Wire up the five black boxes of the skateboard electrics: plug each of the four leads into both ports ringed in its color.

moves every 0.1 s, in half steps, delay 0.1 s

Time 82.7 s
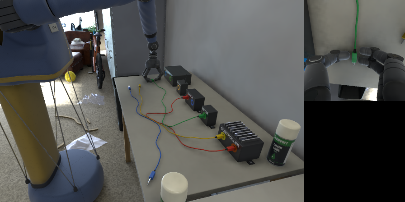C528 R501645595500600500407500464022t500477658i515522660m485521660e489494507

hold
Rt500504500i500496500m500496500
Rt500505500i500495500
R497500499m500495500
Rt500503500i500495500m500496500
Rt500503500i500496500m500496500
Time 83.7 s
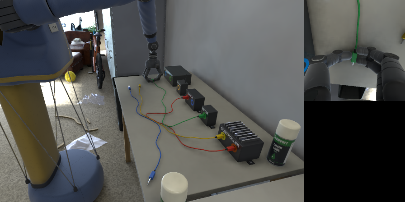C528 R501645595500600500407500464010t500482658i515513660m485515660e489494507

Rt500514493i500491495m500489495
Rt500518489i500486492m500486492
Rm500485493
Rt500516490i500487493
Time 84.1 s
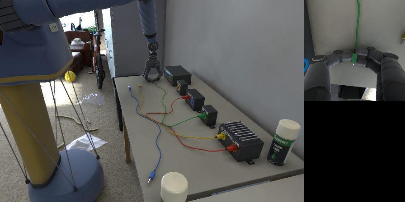C528 R501645595500600500407500464006t500485657i515512659m485514659e489494507

Rm500485493
Rt500517490
hold
R498494501
R498486501
R501472497500506500500
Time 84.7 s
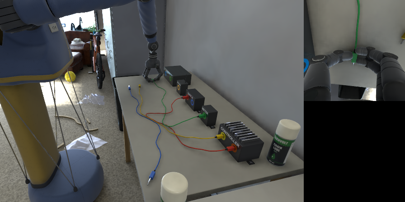C528 R501645595500600500407500464005t500485658i515512659m485514660e489493507

R504458494500516500500
R505446488500528500500
R508444485500538500500
R511450481500546500500
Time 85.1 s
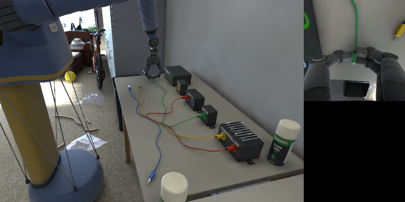C528 R502637593500600500403500475005t500485658i515512659m485514660e489489503

R511460481500550500500e506496468
R511476481500552500500e507508474
R511490481500554500500e509516473
R509498482500554500500
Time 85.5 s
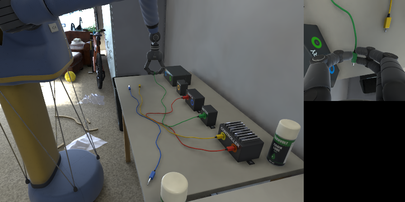C528 R505629589500600501401500510005t500485658i515512659m485514660e490488495

R510498484500554500500
R508502485498552501500
R510500484498552501500
R509500482500554500500
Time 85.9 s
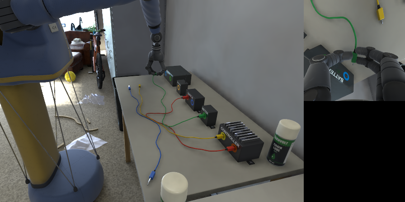C528 R507629585500600500413500549005t500485658i515512659m485514660e492492489

R508500485500554500500e506522481
R510502484499552498500
R512502485499550498500
R518508486500544500500
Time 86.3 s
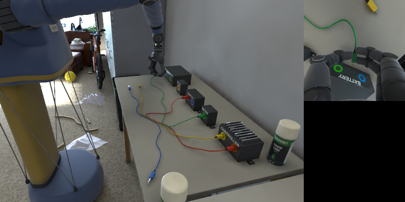C528 R510630581500600500442500581005t500485658i515512659m485514660e494498483

R524516490500538500500
R526520494500528500500
R528522497500518500500
R520516499500510500500
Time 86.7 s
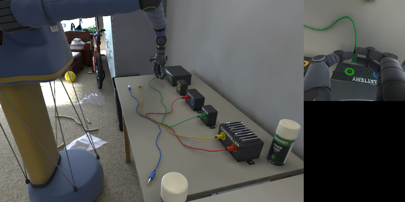C528 R516633578500600500464500593005t500485658i515512659m485514660e495504481

R513510500499506498500
hold
hold
hold
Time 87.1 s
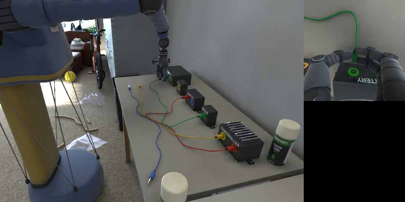C528 R518636578500600500468500595005t500485658i515512659m485514660e495505481

hold
hold
hold
hold
R505498506501502502500
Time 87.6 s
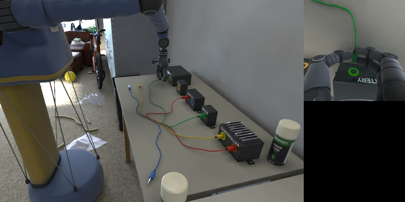C528 R518636578500600500468500595005t500485658i515512659m485514660e495505481

R513500512499502503500
R518500513499500503500
R515498512499500503500e498502526
R515498508
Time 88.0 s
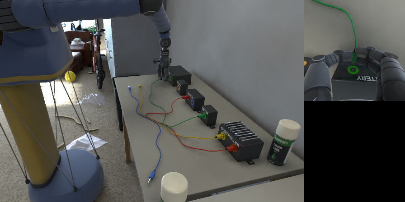C528 R521636580499600500469500595005t500485658i515512659m485514660e495506484

R513496507
R512496505
R507498505
R504498503
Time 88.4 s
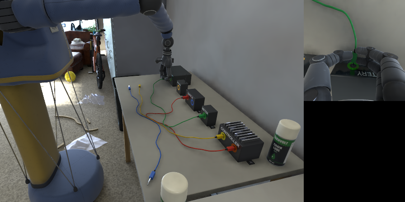C528 R525636581498600500469500595005t500485658i515512659m485514660e494506487

hold
hold
hold
R501498502
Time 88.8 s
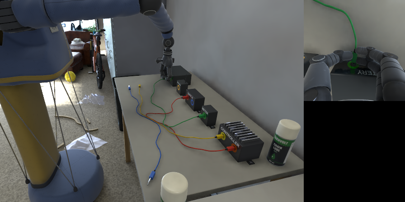C528 R525636581498600500469500595005t500485658i515512659m485514660e494506487

R505498504
R509498504
R510498506
R510498506
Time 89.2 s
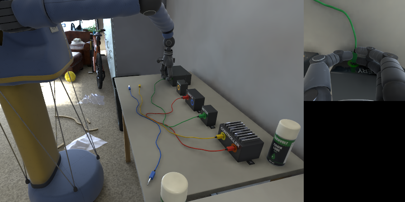C528 R526636581498600500469500595005t500485658i515512659m485514660e494506487

R512498505
R514498506500498500500
R515498508499494498500
R520498508499494498500
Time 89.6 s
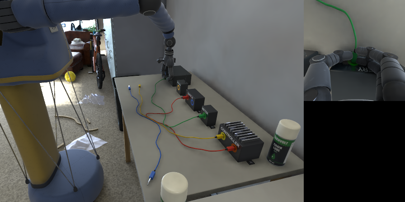C528 R528636582499600500466500594005t500485658i515512659m485514660e494506488

R522498509500496500500
R526498511
R501500502500500500500
hold
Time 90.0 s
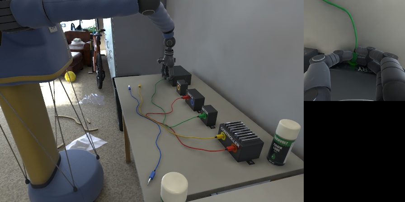C528 R528636581500600500464500593005t500485658i515512659m485514660e494506488

Rt500517489i500486493m500484492
R502498504
hold
hold
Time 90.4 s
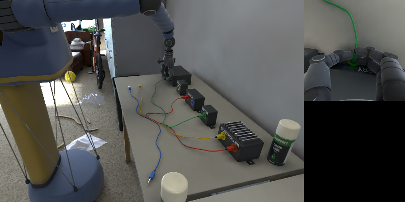C528 R528636581499600500464500593005t500485658i515512659m485514660e494506488

R499498503498502501500
R495498503
R494498501
hold
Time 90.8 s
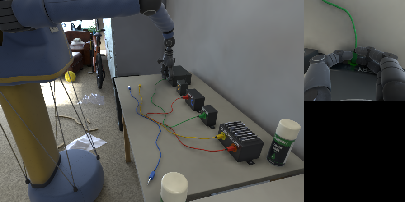C528 R527636581499600499465500594005t500485658i515511659m485514660e494506488

hold
R499498503
R503498505
R505498504
hold
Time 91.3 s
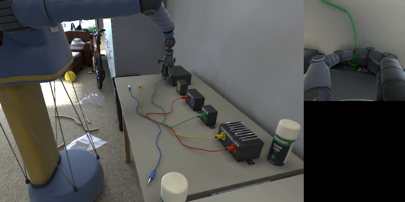C528 R527636581499600499465500593005t500485658i515511659m485514660e494506488

hold
Rt500515491i500488494m500486493
Rt500512493i500491496m500489495
R494498501t500508495i500494497m500492496
R486498498t500506497i500495498m500494498
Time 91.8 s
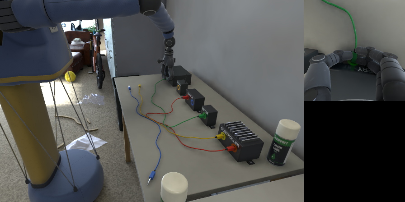C528 R527636582499600499464500593005t500485659i515512660m485514660e494506488

R486498498t500505498i500497499m500495498
R486498498t500504498m500496498
Rt500503498i500498499m500496498
hold
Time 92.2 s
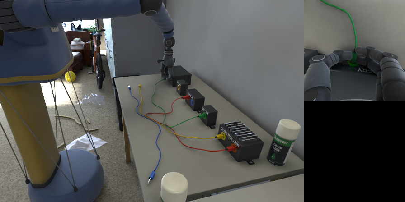C528 R527636581499600499465500594006t500484659i515512660m485514661e494506487

Rt500504498i500497499
Rt500510495i500493497m500491496
R496500500t500516491i500488494m500486493
R498500501t500519488i500486492m500484491
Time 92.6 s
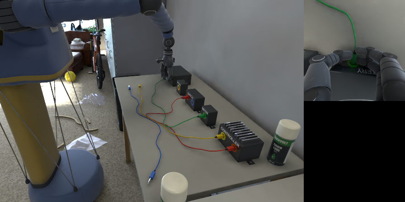C528 R526636581499600499465500594005t500485659i515511659m485514660e494506487

R504500503m500484491
R507500505
R512498505
R515498508
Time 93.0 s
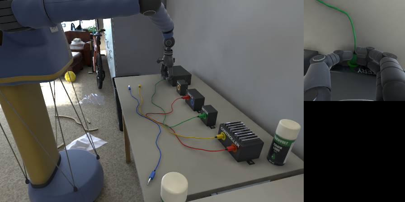C528 R526636581498600499465500594005t500485659i515511659m485514660e494506488

R520500508
R522500509
R528500511
R499500503
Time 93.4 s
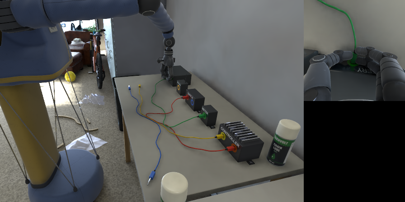C528 R527636582499600499465500594005t500485659i515511659m485513660e494507489

hold
hold
hold
hold
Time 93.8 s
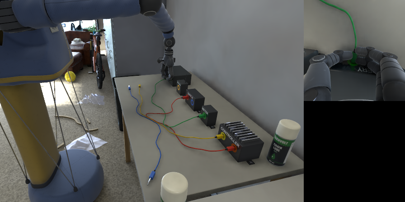C528 R527636582499600499465500594005t500485659i515511659m485513660e495507488

R498500501
R496500502
R493500499
R490500498
hold
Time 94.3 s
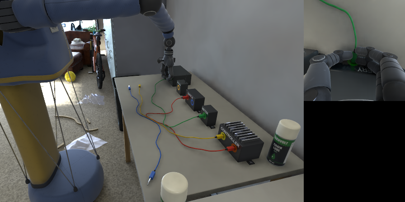C528 R527636582499600499465500594005t500485659i515511659m485513660e494507487

hold
R496500500
R499500503
R501500502
hold
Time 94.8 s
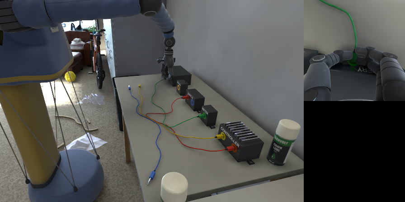C528 R527636582498600499465500594005t500485659i515511659m485513660e494507488

hold
R501500502t500516489i500488494m500486492
Rt500506495i500498498m500496496
Rt500494500i500509501m500506499
Rt500490500i500513502m500510500
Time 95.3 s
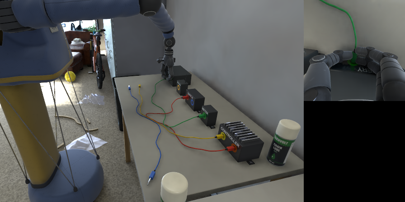C528 R527636581498600499465500594007t500484658i515512658m485515660e494507488

R496498502t500489500i500514502m500510500
R492496502t500494500i500507501m500509501
R491492500m500507501
R490486498502498499500t500501500m500501500
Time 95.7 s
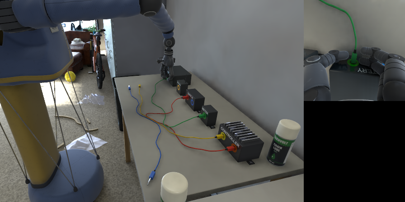C528 R527636581499600499465500594029t500474659i515524660m485526660e494507487

R482476496502494499500t500501500m500498500
R469470491501488497500
R452468486499476498500i500499500
R442472483500466500500e497464477
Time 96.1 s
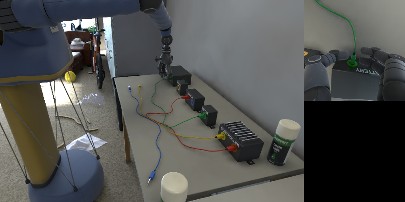C528 R520630579500600500455500589027t500475659i515524660m485524660e494502482

R439484482500458500500
R438494480498452501500
R437502483498448501500
R440504483499446503500
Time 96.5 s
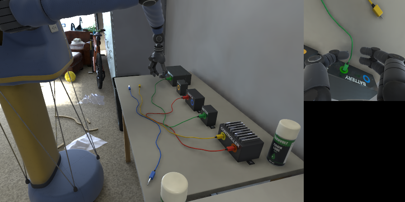C528 R508629575501600500428500569026t500475659i515523660m485524660e494495478

R442504483499446503500
R442504483500446500500e496482493
R441506481500446500500e496482493
R439508482498448501500e497486495
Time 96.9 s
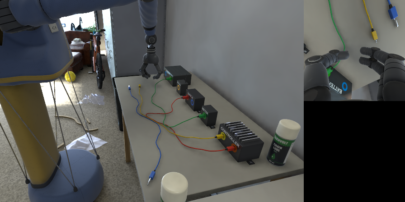C528 R495630571500600500406500535026t500475659i515523660m485524660e493491476

R442516483498454501500e500496496
R443522484500460500500e501502497
R447526484501466502500e502510499
R452528486498474501500
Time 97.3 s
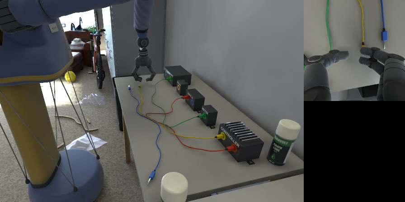C528 R483635567500600500400500505026t500475659i515523660m485524660e493490476

R465522489498484501500
R478512496500490500500
R490504498
hold
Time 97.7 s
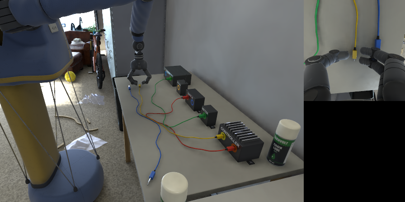C528 R478638566500600500400500496026t500475659i515523660m485524660e493492477

R498498501
hold
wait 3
R498508505i500499500m500499500
R497518508t500503499i500497499m500497499
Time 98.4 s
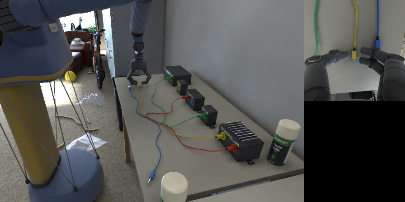C528 R478639566500600500400500496026t500475659i515523660m485524660e493493477

R497526508t500501500i500499500m500499500
R498526505t500504498i500497499m500497499
R497520504t500501500i500499500m500499500
R498510501t500500501i500500501m500500501
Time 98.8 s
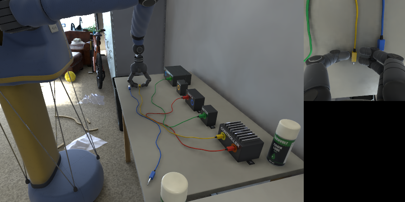C528 R478645567500600500400500496021t500478657i515521659m485521659e494497479

R498504501500500500500i500501501m500501501
hold
hold
Rt500504501i500496501m500496501
hold
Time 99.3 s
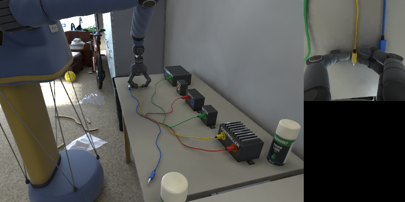C528 R478645567500600500400500496021t500478658i515521660m485521660e494498479

R496500502t500504500i500495500m500495500
Rt500504500i500495500m500495500
Ri500495500m500495500
Rt500503500i500495500m500495500
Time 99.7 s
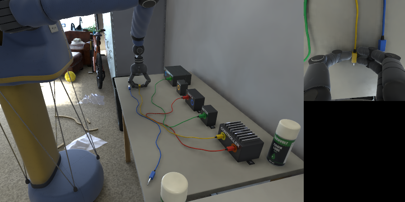C528 R478645567500600500400500496012t500482659i515516660m485517660e494498479

Rt500498500i500495500m500501500
Rt500503498i500497499m500497499
Rt500510494i500492496m500491496
Rt500517490i500488493m500486493
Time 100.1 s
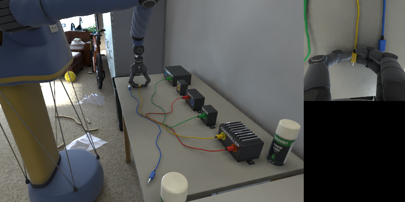C528 R478645567500600500400500496009t500482658i515512660m485515660e494498479

Rt500517490i500487492m500485492
Rt500517490i500487492
Rm500485492
Ri500487493
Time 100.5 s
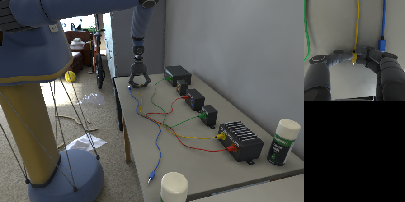C528 R478645567500600500400500496005t500485658i515511659m485514659e494498479

hold
R499496503
R499492503
R502480499500502500500
R509464495500508500500e496472484
R521450489500514500500
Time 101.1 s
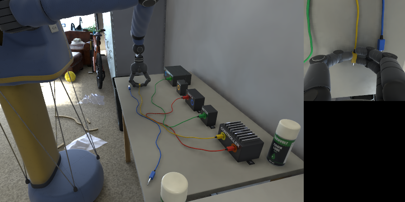C528 R479641566500600500400500499005t500485658i515511659m485514660e493495477

R532442484500522500500
R545446477500532500500
R554456475500540500500
R559472470498546501500
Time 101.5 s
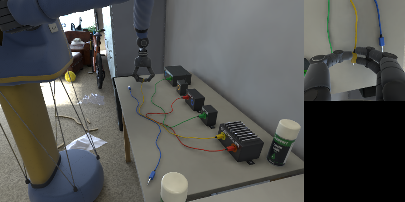C528 R489630562500600501402500521005t500485658i515511659m485514660e492489468

R562486468498550501500
R565496469499552498500e501514463
R564500467499554498500e502518468
R564500467499554498500e502520468
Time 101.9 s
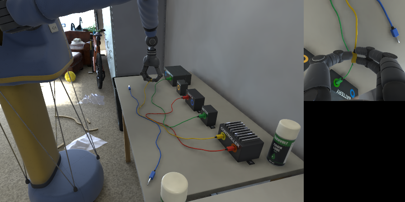C528 R503629554500600500417500556005t500485658i515511659m485514660e492491459

R562500468500554500500e502524468
R564500467500554500500e501520470
R563502470499552498500
R560506472499546498500
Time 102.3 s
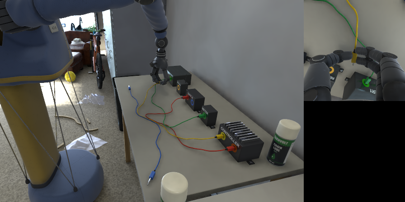C528 R515630548499600500441499581005t500485658i515511659m485514660e492494454

R555512476501538497500
R550518479501528497500
R542522485499518498500
R529520492500512500500
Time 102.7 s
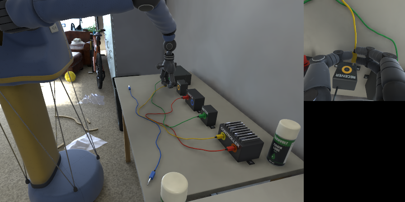C528 R528634542500600500465500594005t500485658i515511659m485514660e493500450

R518512495
R510504497499504498500
hold
R498498501499500498500
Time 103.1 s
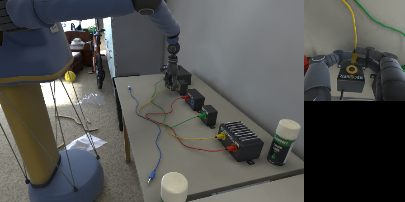C528 R531636541500600500469500595005t500485658i515511659m485514660e493502451

hold
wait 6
R497496504
hold
hold
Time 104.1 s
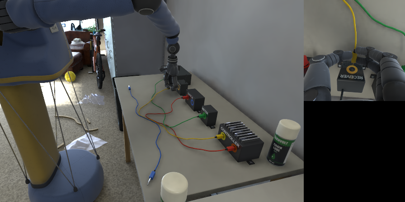C528 R531636541500600500468500595005t500485658i515511659m485514660e493502451

R496498502
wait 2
R503496501498500505500
R508496503497500508500e504502525
R511496503497502508500
